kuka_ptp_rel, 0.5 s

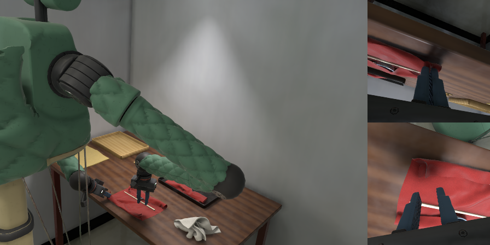R joints 45 49 -98 125 41 -75 54, 414 -157 69, 0 0 -100, -51 86 0, 26. L joints 27 34 -105 120 -29 -92 112, 351 34 32, 73 1 -68, -11 99 -10, 2. Torso joints 936. Base. Camera -443 -1088 957, 71 60 -35, 67 -74 9

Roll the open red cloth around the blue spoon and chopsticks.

R: PTP_REL {A1 -5.00, A2 1.59, A3 3.60, A4 0.46, A5 -2.49, A6 -0.28, A7 15.09}
R: GRIP(26.1)
L: GRIP(3.0)
